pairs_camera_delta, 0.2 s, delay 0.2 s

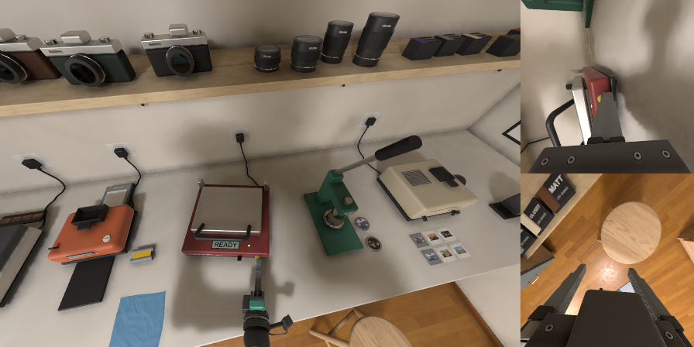R 426 611 539, 0 61 79, 81 46 -36, 80. L -5 303 583, 3 -56 83, 0 83 56, 0. Base. Head 36 52. Camera 1541, 0 -61 -79

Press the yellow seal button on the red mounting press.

L: position x=-1 y=-9 z=+7 rotation rx=+0.0 ry=-0.4 rz=+0.3 | base forward=+0 left=+0 turn_left=+0.0 | head pan=-0.2 tilt=+0.0
